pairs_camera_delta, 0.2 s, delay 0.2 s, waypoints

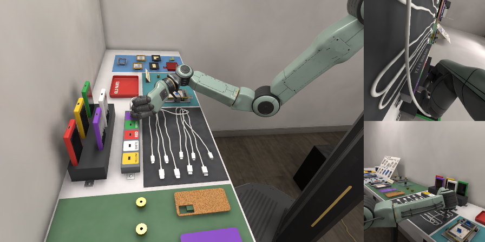R -196 -38 803, -95 28 10, 8 57 -81, 3, tips 21 40 130, 24 69 132, 8 55 75, -14 52 67. Base. Camera 532, 9 -79 -61

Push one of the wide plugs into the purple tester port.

position x=-1 y=+0 z=+0 rotation rx=-0.4 ry=+0.4 rz=-0.4 grip=-3 thumb thumb_x=+4 thumb_y=+26 thumb_z=-16 index index_x=+5 index_y=-24 index_z=-17 middle middle_x=+0 middle_y=-1 middle_z=+1 ring ring_x=+0 ring_y=-1 ring_z=+1 | base forward=+0 left=+0 turn_left=+0.0
